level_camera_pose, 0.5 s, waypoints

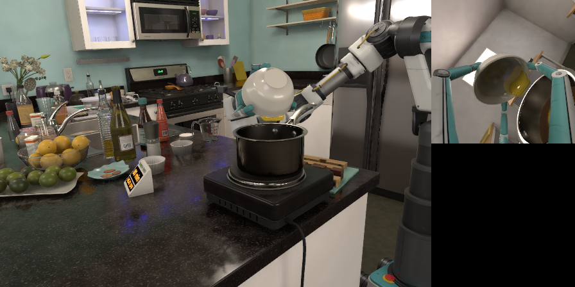R 121 93 726, 22 -26 -94, 6 96 -26, 107, tips 0 -59 198, 50 31 199, -52 34 199. Base. Camera 371, -2 28 96, 100 5 0
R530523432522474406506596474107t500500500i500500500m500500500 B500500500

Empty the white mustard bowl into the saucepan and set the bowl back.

R530521433520452414510588454093t500537495i452472489m548468490
